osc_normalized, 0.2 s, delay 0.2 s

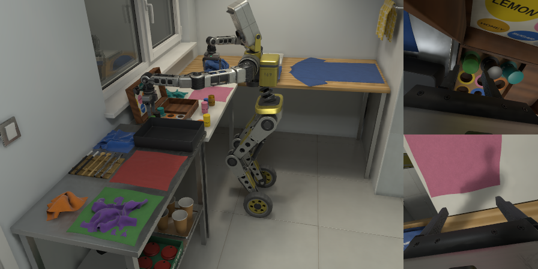R 386 -320 142, 0 0 -100, 100 0 0, 110. L 578 428 112, 0 0 -100, 0 -100 0, 51. Base. Camera -242 2148 959, 25 -84 -48, -96 -26 -5

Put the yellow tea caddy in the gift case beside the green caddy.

[0.000, 0.000, 0.000, 0.000, 0.000, 0.000, -1.00, -0.074, -0.020, 0.002, 0.000, 0.000, 0.000, 0.08, 0.000, 0.000, 0.000]
